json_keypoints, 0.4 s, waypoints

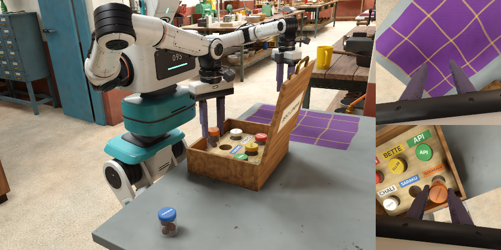R 341 -73 132, 0 0 -100, -43 -90 0, 42. L 363 407 143, 0 0 -100, 88 -48 0, 52. Base. Camera 883 -813 538, -61 70 -38, 77 63 -6
{"right": {"points": [341.3, -73.0, 252.0, 354.7, -45.2, 131.9, 327.6, -101.4, 132.1]}, "left": {"points": [363.3, 406.8, 262.9, 394.9, 389.8, 142.9, 331.8, 424.1, 142.9]}, "base": [0.0, 0.0, 0.000]}

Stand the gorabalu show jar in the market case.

{"right": {"points": [341.1, -72.9, 213.2, 353.7, -46.8, 93.1, 328.2, -99.7, 93.3]}, "left": {"points": [363.3, 406.8, 262.8, 394.7, 389.9, 142.8, 331.9, 424.0, 142.9]}, "base": [-0.1, 0.0, 0.000]}
